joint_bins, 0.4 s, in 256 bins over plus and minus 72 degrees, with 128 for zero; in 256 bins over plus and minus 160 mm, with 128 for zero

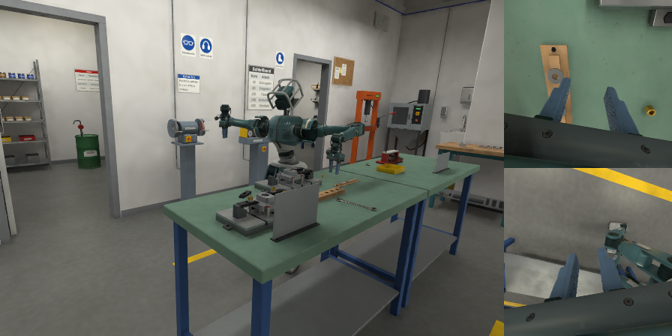R joints 120 84 -93 122 -72 110 118, 317 -362 223, 0 0 -100, -97 -24 0, 26. L joints 69 109 -76 120 -86 81 -16, 271 485 79, 1 -1 -100, -46 -89 1, 46. Torso joints 400. Base. Camera 2041 1040 502, -81 -54 -23, -56 83 3

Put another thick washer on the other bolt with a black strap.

128 128 128 128 128 128 128 61 125 142 112 117 129 112 120 106 129 128 128 128
